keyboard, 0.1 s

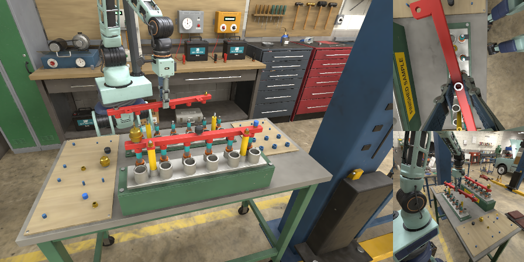R -125 355 779, -1 100 0, -45 -1 89, 21. Base. Camera 567, 1 54 84, 100 -3 0

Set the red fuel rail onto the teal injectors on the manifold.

> d19 f2 w11 e4 x21
